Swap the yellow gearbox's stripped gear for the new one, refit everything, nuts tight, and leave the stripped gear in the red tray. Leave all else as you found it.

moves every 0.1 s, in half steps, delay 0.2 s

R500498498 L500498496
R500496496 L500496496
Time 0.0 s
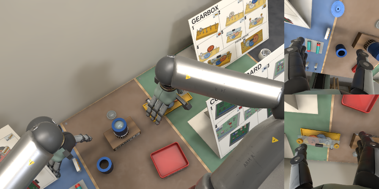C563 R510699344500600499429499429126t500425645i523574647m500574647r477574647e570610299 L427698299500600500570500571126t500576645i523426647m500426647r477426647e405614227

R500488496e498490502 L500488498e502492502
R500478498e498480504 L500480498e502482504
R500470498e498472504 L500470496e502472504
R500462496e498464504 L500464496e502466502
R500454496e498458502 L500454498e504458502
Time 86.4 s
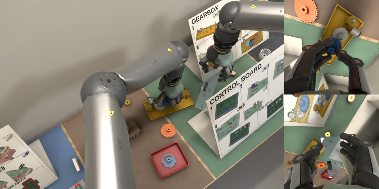C563 R559703380504600498592496460042t500469645i523529647m500529646r477529646e610598341 L513719360500600500428501570011t500514645i523495645m500486648r477494644e470614310

L498522496
L498526496
L500522496
L500516496t500494498m500511496
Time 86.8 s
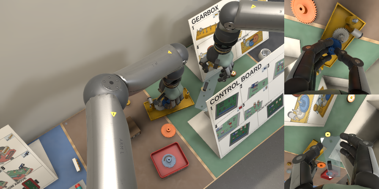C563 R559703379504600498592496460042t500469645i523529647m500529646r477529646e610598341 L513723360500600499428501570011t500515645i523495645m500486648r477494644e471616310

Lt500498499m500504499
L498500498t500501500m500499500
L498500498i500499500r500499500
Lt500501500i500498500m500499500r500498500
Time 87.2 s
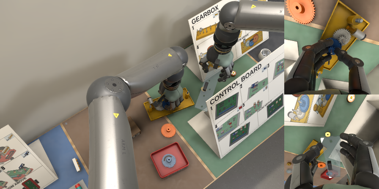C563 R559703379504600498592496460042t500469645i523529647m500529646r477529646e610598341 L513726360500600499428501570011t500515645i523495645m500486648r477494644e472618310

Lt500501500m500499500
Lt500503500i500496500m500497500r500496500
Ri500489497 Lt500507500i500490501m500493499r500491501
Lt500511500i500487501m500491499r500488502
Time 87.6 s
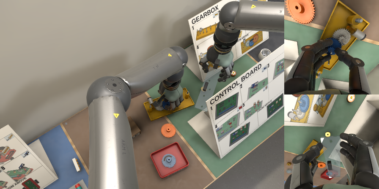C563 R559703379504600498592496460042t500469645i523529647m500529646r477529646e609598341 L513726360500600499428501570014t500516645i523494645m500484648r477493644e473618310

Lt500511499i500488501m500491499r500489502
Lt500509499m500495499
Lt500503500m500499500r500496501
Lt500497500m500502500
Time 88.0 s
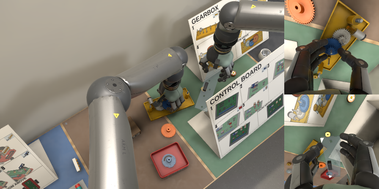C563 R559704379504600498592496461042t500469645i523529646m500529646r477529646e609598341 L513727360500600499428501570032t500526645i523481646m500476647r477482646e473619310

Lm500503500
Lt500496500r500499500
L500496496t500497500
hold
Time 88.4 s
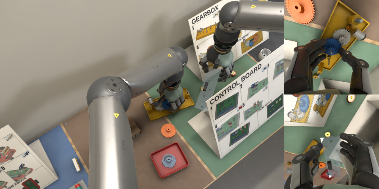C563 R559703379504600498592496461042t500469645i523529646m500529646r477529646e609598341 L513727360500600500428501570031t500526645i523479646m500477646r477479647e473619310

L498496498
hold
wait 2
L498492496
L498484496
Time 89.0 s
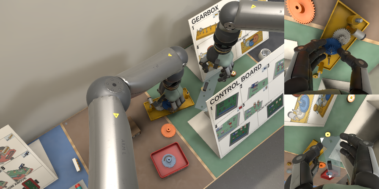C563 R559703379504600498592496460042t500469645i523529646m500529646r477529646e610598341 L513726360500600500428501570027t500523645i523479646m500478646r477479647e472618310

L498474498
L498464494
L497460482500496500500
L497460464500492500500
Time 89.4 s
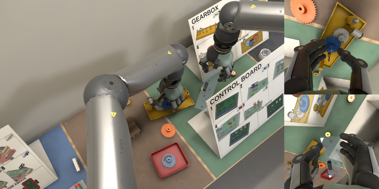C563 R559703379504600498592496460042t500469645i523529646m500529646r477529646e610598341 L513723360500600500428500570027t500523645i523479646m500478646r477479647e471616310

L494470439500486500500e455482491
L490482421498482500500e451490488
L488502409498478500500e447504482
L490518409500476500500
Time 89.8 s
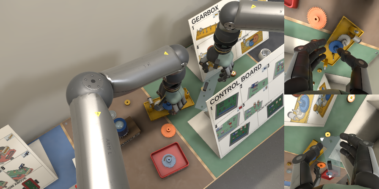C563 R559704379504600498592496461042t500469645i523529646m500529646r477529646e610598341 L513715350500600500423500564027t500523645i523479646m500478646r477479647e463612309

L493524427500480500500
L495520452498484500500
L498512476
hold
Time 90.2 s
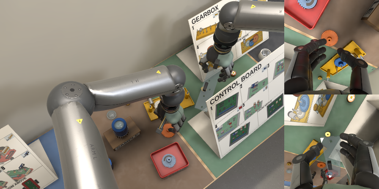C563 R559703379504600498592496461042t500469645i523529646m500529646r477529646e609598341 L511719334500600500414500551027t500523645i523479646m500478646r477479647e453614305

hold
hold
L500510498m500501500
L500522498502500500500t500499500i500501500r500502500
L500534500t500496500i500504500m500504500r500505500
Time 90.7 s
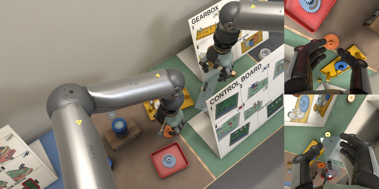C563 R559703379504600498592496461042t500469645i523529646m500529646r477529646e609598341 L511720332500600499413501549027t500523645i523479646m500478646r477479647e452616304

L500538500m500504500
L500532498t500496500i500504500m500504500r500505500
L500520498t500496500i500505500m500504500r500505500
L500512498t500496500m500504500r500505500
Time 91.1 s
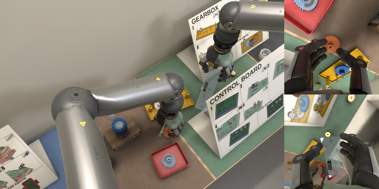C563 R559703379504600498592496461042t500469645i523529646m500529646r477529646e609598341 L511727332500600500413500549022t500521645i523481646m500481646r477482647e454620304

L500506498t500496500i500505500m500499500r500505500
Lt500496500i500505500r500504500
Lt500499500i500499500m500501500r500501500
Lt500492497i500503499m500506499r500504498
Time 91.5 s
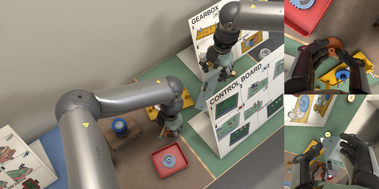C563 R559703379504600498592496461042t500469645i523529646m500529646r477529646e609598341 L511730332500600500413500549015t500517645i523485646m500484646r477487647e454622304

Lt500485493i500507497m500511497r500508496
Lt500480491i500510496m500513496r500511496
Lt500483492r500508497
Li500505498m500516494
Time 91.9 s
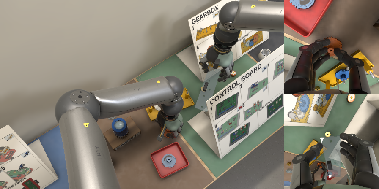C563 R559703379504600498592496460042t500469645i523529646m500529646r477529646e609598341 L511730332500600500413500549012t500513644i523489646m500484647r477492645e454622304

Li500503499m500519493r500503499
Lt500487494
Lt500488494i500501500r500501500
hold
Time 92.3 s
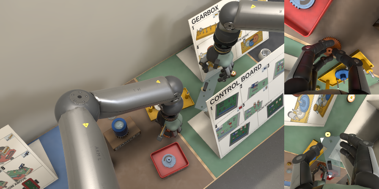C563 R559703379504600498592496461042t500469645i523529646m500529646r477529646e609598341 L511730333500600500413500549010t500509643i523498642m500481647r477500642e454622304

L498498498t500489495m500519494
L498492498i500499501
L500484498t500490496r500499501
L500476498
L500468496t500491496
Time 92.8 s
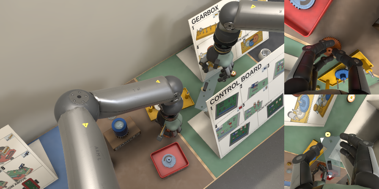C563 R559703379504600498592496460042t500469645i523529646m500529646r477529646e609598341 L511730332500600500413500549010t500509643i523498642m500481647r477500642e454622304

L500462496t500492496m500516494
L498460498t500493498i500499501m500515495r500499501
L498460498t500494498i500498501m500514495r500498501
L500470498t500495498m500516494
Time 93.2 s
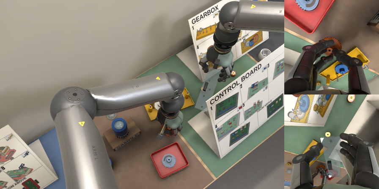C563 R559703379504600498592496461042t500469645i523529646m500529646r477529646e609598341 L511723332500600500413500549010t500510643i523497643m500482648r477499643e453618304

L500480498500500502500t500495498m500513495
L500490498t500496499i500498501m500513496r500498501
hold
Lm500513496
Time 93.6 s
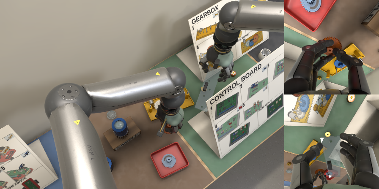C563 R559703379504600498592496460042t500469645i523529646m500529646r477529646e609598341 L511717332500600500413500549011t500511644i523496644m500483648r477498644e452615304

Lt500495498i500499500m500511496r500499500
L500496498t500496498i500498500m500510496r500498500
L502486506t500497499i500498501m500509497
L503474514500500498500i500498501r500498501e506482504
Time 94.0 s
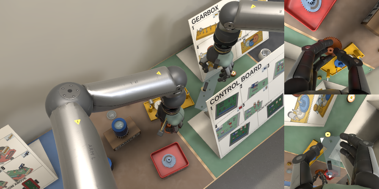C563 R559703379504600498592496460042t500469645i523529646m500529646r477529646e609598341 L511717333499600500413499549011t500513645i523494645m500484648r477496645e452615304

L506472527t500494497m500510496r500500501e512480507
L511478539t500493497i500501499r500501500e525488512
L516488551m500511496e541494517
L518494563500502500500
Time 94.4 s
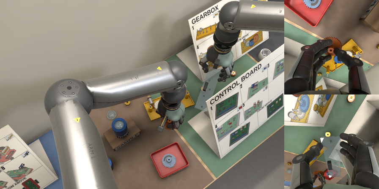C563 R559703379504600498592496460042t500469645i523529646m500529646r477529646e609598341 L512713336500600500413500549012t500514645i523492646m500484647r477494646e453611305

L521498572t500493497i500501500m500512496
L523502576t500492497i500501500r500501499
L521508574502500500500
L517514565
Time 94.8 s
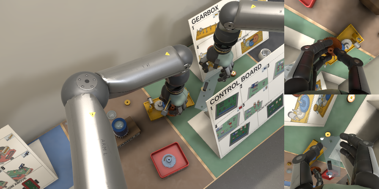C563 R559703380504600498592496460042t500469645i523529646m500529646r477529646e609598341 L516711350500600499413501550011t500513645i523494645m500484647r477496645e463610309

L513512547502502500500
L508506527
L501502510
L498498500
